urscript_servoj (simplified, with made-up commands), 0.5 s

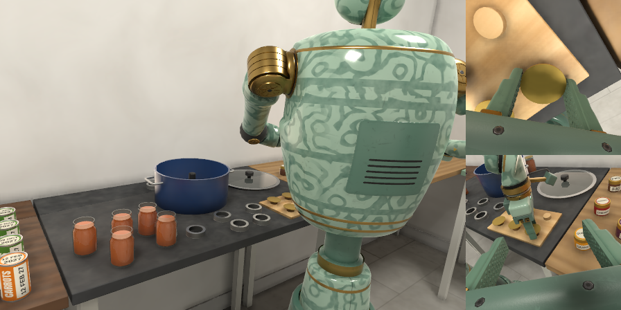R joints -29 59 7 114 147 -58 104, 325 -264 190, 34 89 -29, 93 -36 0, 90. L joints 56 2 -90 83 84 -101 94, 346 -54 31, 0 0 -100, -35 -94 0, 50. Torso joints 437. Base. Camera -808 419 479, 96 -11 -25, -10 -99 6
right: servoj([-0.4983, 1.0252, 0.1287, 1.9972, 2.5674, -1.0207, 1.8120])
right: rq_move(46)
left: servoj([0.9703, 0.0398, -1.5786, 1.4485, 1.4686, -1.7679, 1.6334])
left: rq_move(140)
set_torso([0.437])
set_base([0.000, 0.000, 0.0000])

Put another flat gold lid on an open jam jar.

left: servoj([1.1503, 0.0667, -1.5453, 1.6469, 1.7290, -1.9525, 1.8429])
left: rq_move(163)
